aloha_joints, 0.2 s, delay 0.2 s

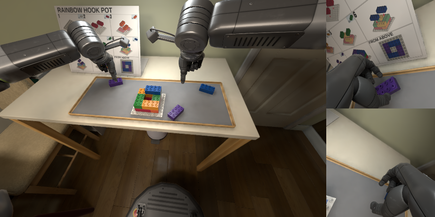R joints 134 17 -107 95 81 -78 89, 580 -28 920, 0 0 -100, 98 -19 0, 25, tips 15 19 124, 15 75 125, 6 43 74, -10 40 66, -21 39 59. L joints 121 51 -101 98 65 -79 74, 621 296 874, 0 0 -100, -90 -43 0, 24, tips 15 -20 124, 15 -74 126, 7 -44 74, -10 -41 66, -22 -39 59. Torso joints 136. Base. Head 6 39. Camera 198 11 1199, 60 8 -80, 11 -99 -2
[2.107, 0.893, -1.757, 1.702, 1.140, -1.385, 1.288, 0.25, 0.015, -0.020, 0.124, 0.015, -0.074, 0.126, 0.007, -0.044, 0.074, -0.010, -0.041, 0.066, -0.022, -0.039, 0.059, 2.339, 0.298, -1.875, 1.655, 1.407, -1.363, 1.559, 0.26, 0.015, 0.019, 0.124, 0.015, 0.075, 0.125, 0.006, 0.043, 0.074, -0.010, 0.040, 0.066, -0.021, 0.039, 0.059, 0.136, 0.000, 0.000, 0.000, 0.109, 0.678]

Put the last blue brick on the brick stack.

[2.105, 0.895, -1.758, 1.702, 1.139, -1.383, 1.288, 0.25, 0.015, -0.020, 0.124, 0.015, -0.074, 0.126, 0.007, -0.044, 0.074, -0.010, -0.041, 0.067, -0.021, -0.039, 0.059, 2.318, 0.503, -1.986, 1.735, 1.324, -1.339, 1.611, 0.26, 0.015, 0.019, 0.124, 0.015, 0.074, 0.125, 0.007, 0.043, 0.074, -0.010, 0.040, 0.066, -0.021, 0.039, 0.060, 0.136, 0.000, 0.000, 0.000, 0.109, 0.677]
